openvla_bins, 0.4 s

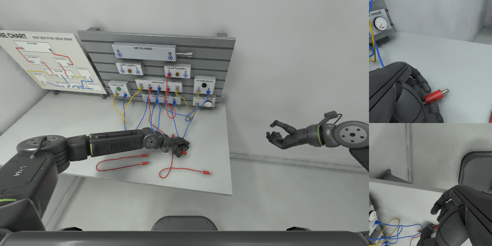R 303 21 510, -74 -42 52, 2 76 65, 15, tips 14 20 91, 14 58 92, 5 37 62, -9 34 55, -18 33 50. L -1 144 670, 40 80 45, -67 59 -46, 9, tips 14 -24 90, 15 -55 91, 5 -36 62, -8 -34 55, -18 -33 50. Base. Head 0 52. Camera 613, 0 -62 -78

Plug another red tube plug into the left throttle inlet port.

128 128 128 128 128 128 46 128 128 128 128 128 128 128 128 128 128 128 128 128 128 128 128 128 128 128 128 128 4 128 125 127 128 134 128 128 128 128 128 128 128 128 128 128 128 128 128 128 128
